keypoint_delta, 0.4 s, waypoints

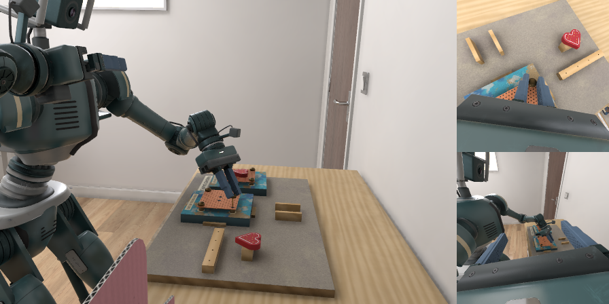R -230 41 664, 27 7 96, 94 -24 -24, 110. L 20 360 973, 43 79 -43, -72 1 -69, 18. Base. Camera 458, 1 25 97, 100 -2 0

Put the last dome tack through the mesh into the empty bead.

L500510500505501505495501494 B499500500
